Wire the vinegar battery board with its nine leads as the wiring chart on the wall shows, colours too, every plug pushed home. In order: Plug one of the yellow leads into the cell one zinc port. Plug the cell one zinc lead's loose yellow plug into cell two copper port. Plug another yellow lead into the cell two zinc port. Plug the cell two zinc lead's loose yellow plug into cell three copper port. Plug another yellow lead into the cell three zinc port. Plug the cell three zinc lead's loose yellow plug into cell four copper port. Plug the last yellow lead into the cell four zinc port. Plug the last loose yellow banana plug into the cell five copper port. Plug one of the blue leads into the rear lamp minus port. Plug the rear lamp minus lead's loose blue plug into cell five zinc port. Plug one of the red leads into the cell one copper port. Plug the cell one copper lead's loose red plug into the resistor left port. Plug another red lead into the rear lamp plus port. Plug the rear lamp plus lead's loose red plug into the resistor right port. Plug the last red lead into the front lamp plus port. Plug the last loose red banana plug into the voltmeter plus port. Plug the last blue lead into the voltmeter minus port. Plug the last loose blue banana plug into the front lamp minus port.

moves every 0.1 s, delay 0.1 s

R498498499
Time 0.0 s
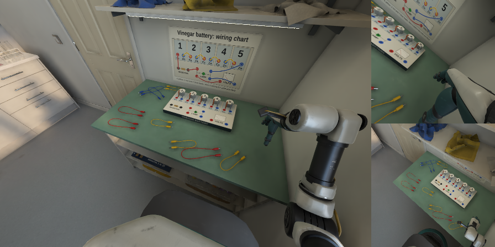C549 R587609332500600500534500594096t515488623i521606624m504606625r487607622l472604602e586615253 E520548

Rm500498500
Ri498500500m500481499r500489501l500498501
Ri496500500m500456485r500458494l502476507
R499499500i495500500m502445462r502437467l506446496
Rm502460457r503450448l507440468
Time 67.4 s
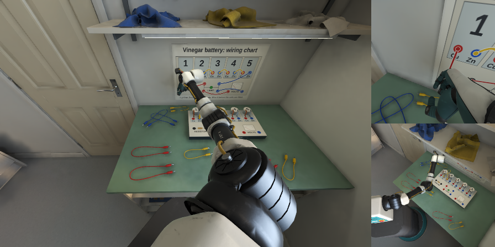C546 R487618440452588497495500600011t518528606i518566608m506543575r490540567l479539560e532592339 E450545

hold
hold
R500500498
R500507498e500507501
R501515498e501517501
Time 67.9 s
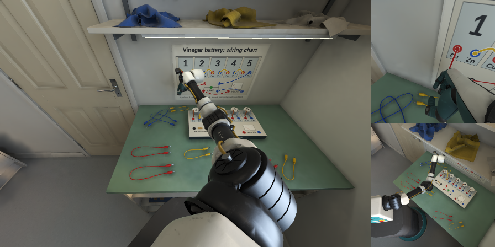C546 R487618440452588497495500600011t518528606i518566608m506543575r490540567l479539560e533592339 E450545

R501524498e501525501
R500526499e501526501
R499525498e501525501
R500519498e502523502
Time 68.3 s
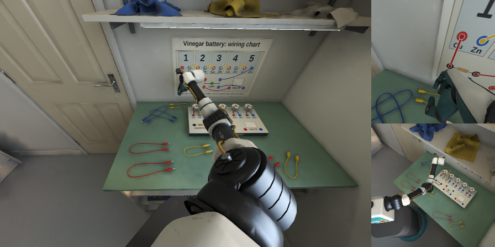C546 R489620439452588497495501600011t518528606i518566608m506543575r490540567l479539560e535593338 E450545

R500517498e502522502
R500518498e502522502
R500518498e503522502
R501512498e504520503
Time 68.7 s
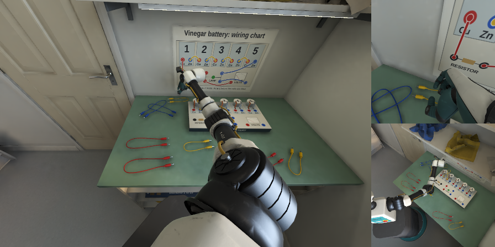C547 R491620437452588497495500600011t518528606i518566608m506543575r490540567l479539560e538593337 E450545

Re503512503
hold
hold
hold
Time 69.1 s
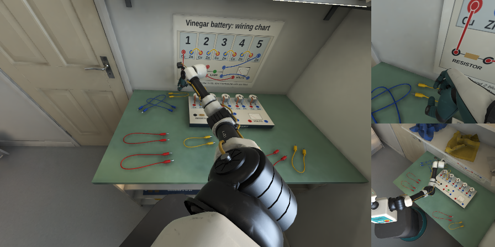C548 R493616436452588497495500600011t518528606i518566608m506543575r490540567l479539560e542592336 E450545

hold
R498505501
R496511505
R492520510
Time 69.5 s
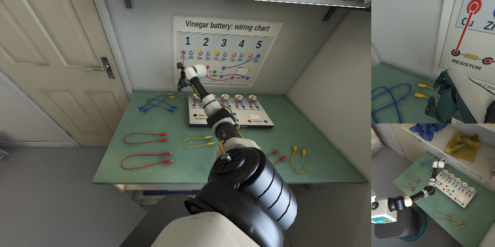C548 R493617436452588497495500600011t518528606i518566608m506543575r490540567l479539560e541592336 E450545

R490524512
R491521509501501500500
R495512505501501500500
R499504501
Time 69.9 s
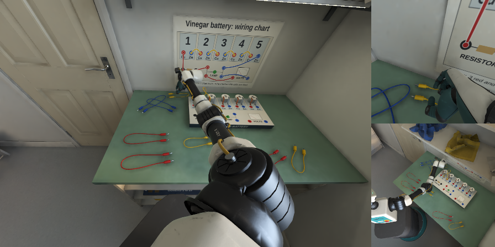C548 R489626441452587497495500600011t518528606i518566608m506543575r490540567l479539560e530591338 E450545

hold
hold
hold
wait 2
R500498497
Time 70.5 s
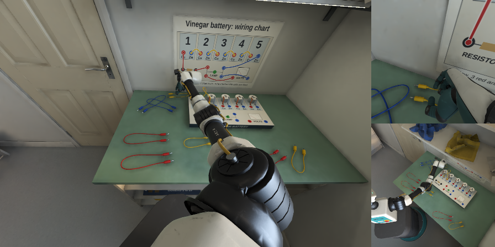C548 R489628442452588498496500600011t518528606i518566608m506543575r490540567l479539560e528590338 E450545

hold
R500498497
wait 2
R497499497500498499500
R493500495500496497500
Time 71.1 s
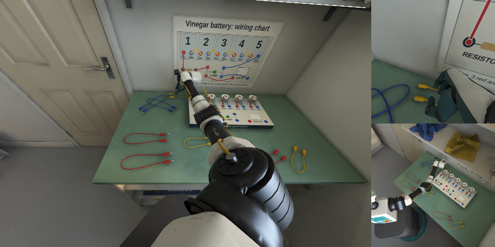C548 R489628442452588498496500600011t518528606i518566608m506543575r490540567l479539560e528590338 E450545

R486503493501491492500
R482506491502487488500
R483511491502490490500
R487515492501495494500
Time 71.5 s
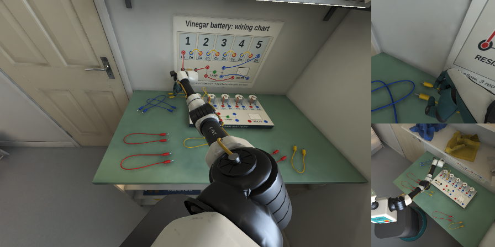C548 R484630440461592494484500599011t518528606i518566608m506543575r490540567l479539560e521588339 E450545

R494516495500498498500
R499511496
R502507494
R502504490
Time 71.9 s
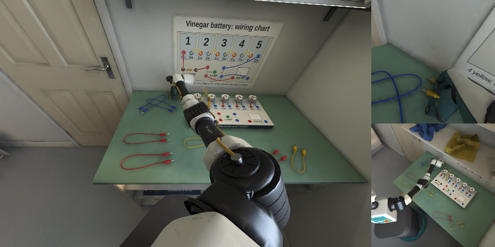C548 R481637439466594492479500598011t518528606i518566608m506543575r490540567l479539560e517587339 E450545

R502502489
R502502490
R502503493
R501503496
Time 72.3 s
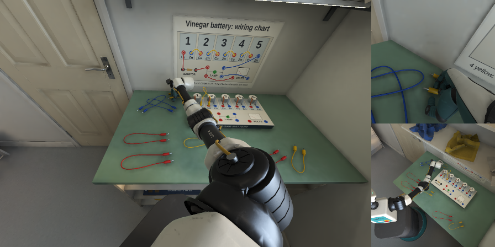C548 R482640435466594493479500598011t518528606i518566608m506543575r490540567l479539560e521594336 E450545

hold
hold
hold
Rt499499501
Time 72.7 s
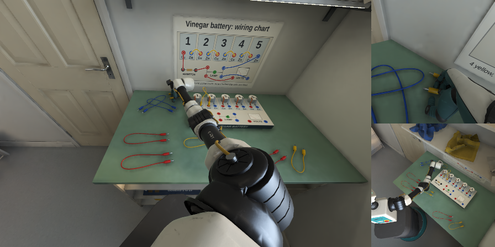C548 R482640436466594493479500598011t518529606i518566607m506543575r490540567l479539560e522594336 E450545

Rt499504501i500495501
Rt500504501
Ri501495500
Rt500503500i501495500
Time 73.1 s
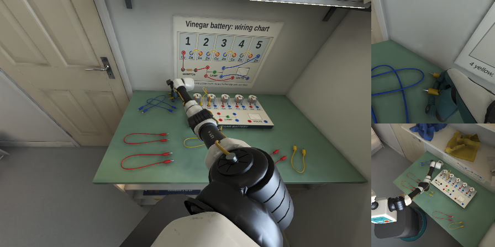C548 R482640436466594493479500598007t518531606i518563608m506543574r490540567l479539560e522594336 E450545

Ri500495500
Rt499502500i500495500
Rt499500499i500499499r500500499
Rt500504497i501496497m500500497r500500497l500501498
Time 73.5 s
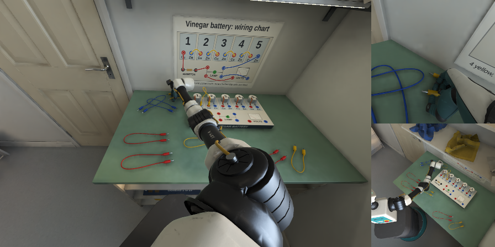C548 R482640436466594493479500598003t518533606i518558608m506543574r490540567l479539560e522594336 E450545

Rt501508496i502493496l501500497
Ri501492496m500500497r500500497l501500497
Rt500508497i501491497m500500497r500500497l501500497
Rt500509497m500500497
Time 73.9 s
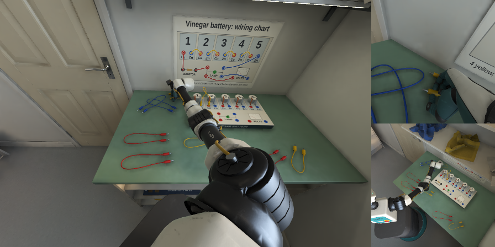C548 R482640435466594493479500598001t519534605i519557606m506543571r490540564l479539557e522594336 E450545

Rm500500497r500500497l500500498
Rm500500497l500500498
Rm500500497r499500497l500500498
Rt500511495i502490495m500500497l500501498
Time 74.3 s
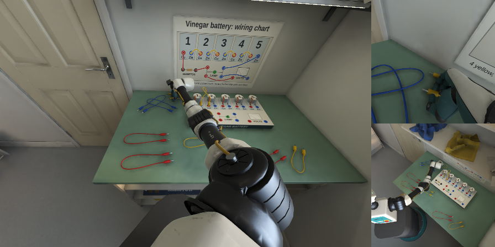C548 R482640435466594493479500598001t519534606i519557607m507543568r491540560l479539554e522594336 E450545

R500500498t501514493i503487493m500500497r500501498
R500498498m500501498r500501498l500501499
R500493498t501515492i503486493m500501498l500501499
R500485498501500500500m500501499r500501499
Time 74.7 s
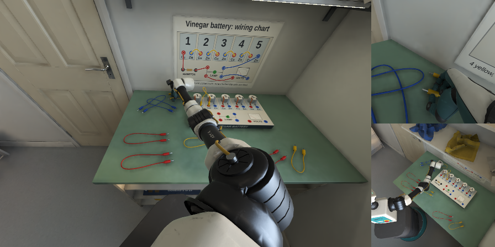C548 R482640435466594493479500598001t519534606i519556607m507544564r490541558l479541552e522594336 E450545

R500467498504499500500t500511494i502490495m500501499l500501499
R499451499508498500500t499507496i501494497r500501499
R499443499513497500500r499501499
R499439500518496500500t500507496r499501499
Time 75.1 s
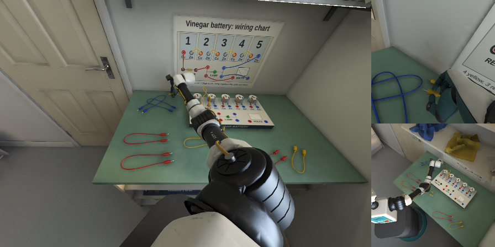C548 R482629435467594497478495597002t518534606i519556608m507545563r490542556l478542551e526595335 E450545

R499440500521495500500t500508496i501493496
R499439500524495501500t501510495i502491495r500501500
R499440500526495501500t501511494i502490494
R499440500527494500500t501510495i502491496
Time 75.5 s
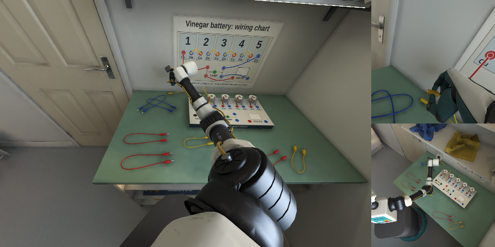C548 R481604437466591523472466590002t518534606i519556608m507545563r490543556l478542551e536595335 E450545

R499440500527494500500t501511494i502490495
R499441500526494500500t501513493i502489494
R499441501525494500500t501514492i502487492
R499441501523495501500t501516491i503486492
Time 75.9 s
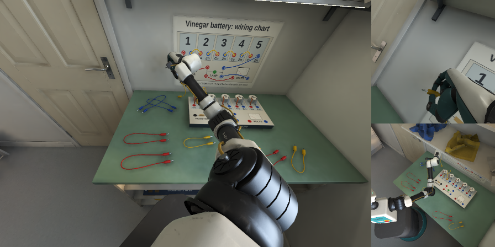C548 R480579439463576553465436568001t518534606i519556608m507545563r490543556l478542551e544593335 E450545

R499445501519496501500
R499451501514497500500
R499465501508498500500
R500477499504499500500t501511494i502490495
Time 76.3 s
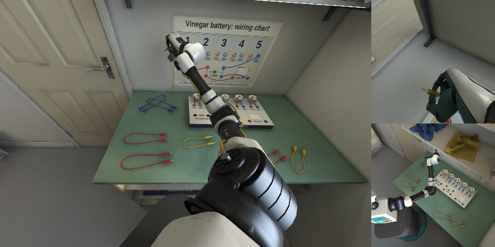C548 R480556441459559569462420546001t518535606i519556608m507545563r490543556l478542551e544588337 E450545

R500489499502500501500t500507496i501494497
hold
R500498498
hold
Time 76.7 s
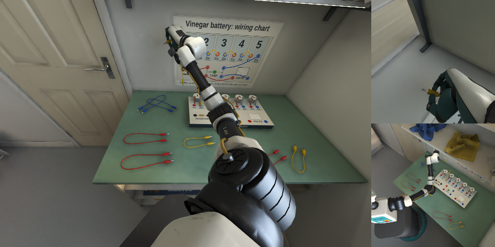C548 R480550441458556571462418542002t518534606i518556608m507545563r490543556l478542551e542587338 E450545

hold
hold
hold
hold
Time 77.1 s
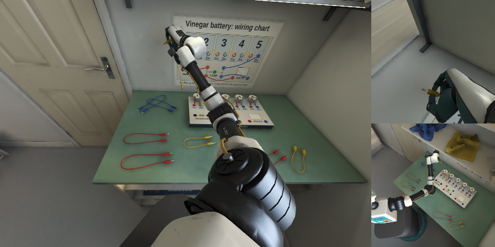C548 R480550441458556571462418542002t518534606i518556608m507545563r490543556l478542551e542587338 E450545

B497497493
B491490478
B484483461
B479478448
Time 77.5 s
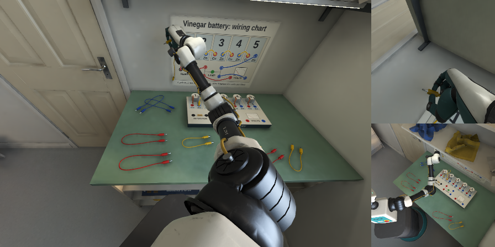C548 R480550441458556571462418542002t518534606i518556608m507545563r490543556l478542551e545587339 E450545

B476475441
B477475443
B480479452
B486486466
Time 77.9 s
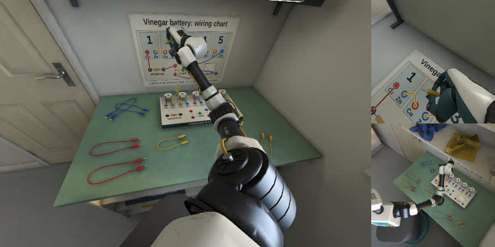C548 R480550441458556571462418543002t518534606i518556608m507545563r490543556l478542551e542587338 E449545

B493493483
hold
R495500500500500499500
hold
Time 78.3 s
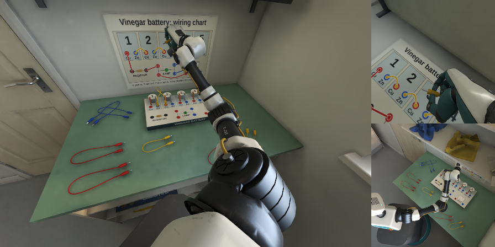C548 R479550441458556571462418542002t518534606i518556608m507545563r490543556l478542551e541587339 E449545

hold
hold
hold
hold
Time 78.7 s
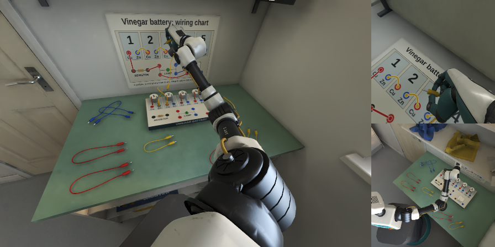C548 R480550441458556571462418542002t518534606i518556608m507545563r490543556l478542551e542587338 E450545

hold
hold
hold
hold
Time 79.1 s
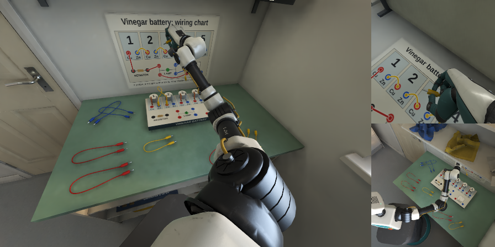C548 R480550441458556571462418542002t518534606i518556608m507545563r490543556l478542551e542587338 E450545

hold
hold
hold
hold
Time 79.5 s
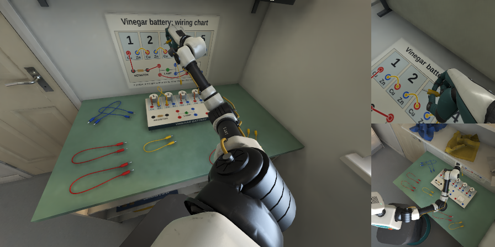C548 R480550441458556571462418542002t518534606i518556608m507545563r490543556l478542551e542587338 E450545

hold
hold
hold
hold
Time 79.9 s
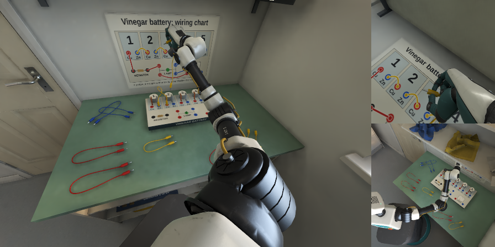C548 R480550441458556571462418542002t518534606i518556608m507545563r490543556l478542551e542587338 E450545

hold
hold
hold
R502497497500501498500
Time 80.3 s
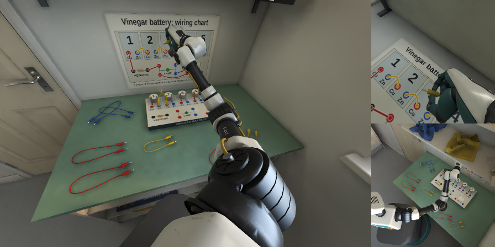C548 R480550441458556571462418542002t518534606i518557608m507545563r490543556l478542551e542587338 E450545

R505496495499502496500
R509494492498504493500
R514494489497506489500
R518495487496508485500
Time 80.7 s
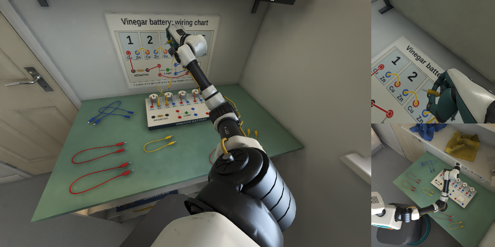C548 R482550440463560571459421545002t518534606i518557608m507545563r490543556l478542551e543586338 E450545

R522496485495510483500i502492496
R528496482494513482500t501509495i502491495
R534495479492515482500t501511494i502490494
R540495476491517482500t501513493i502488493
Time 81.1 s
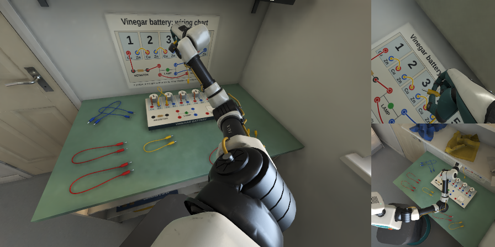C548 R492549435489570571449435557002t518534606i519556608m507545563r490543556l478542551e547583339 E450545

R545494474491519482500t501514492i502487492
R547495472491520482500t501516491i503486491
R546498472491520484500i503486492
R543503473490520485500
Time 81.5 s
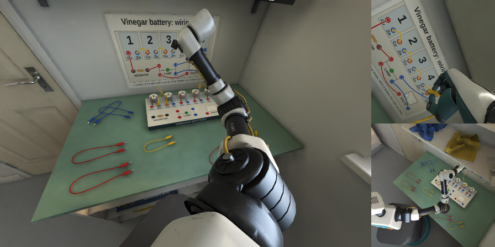C548 R512548424525576559453456576001t518534606i519556607m507545563r490543556l478542551e551579339 E450545

R538509475490519486500
R527515478492516488500
R519520480493513490500
R512523482494510491500
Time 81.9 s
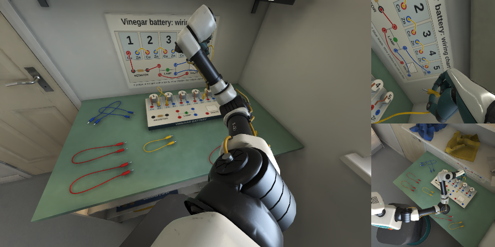C548 R528552414553575539468474591001t518535606i519556608m507545563r490543556l478542551e553579339 E450545

R506525485496508493500
R499529487497506495500
R492532488497503498500
R485535488496500501500t501513493i502488493
